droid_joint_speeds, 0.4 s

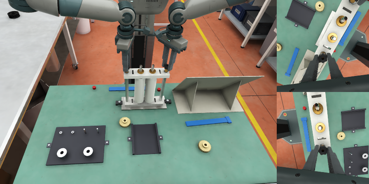R joints 94 31 -105 129 -95 78 23, 446 -103 1050, 0 0 -100, 97 -26 0, 28. L joints 106 26 -118 129 -92 65 -135, 445 97 1050, 0 0 -100, -81 -58 0, 28. Torso joints 846. Base. Camera 1111 -111 1602, -67 7 -74, 7 100 4

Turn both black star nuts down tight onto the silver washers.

[-0.03, 0.00, 0.07, 0.01, -0.01, 0.08, 2.02, 1.00, 0.01, 0.01, 0.03, 0.01, 0.02, 0.02, -0.79, 1.00, -0.012, 0.000, 0.000, 0.000]
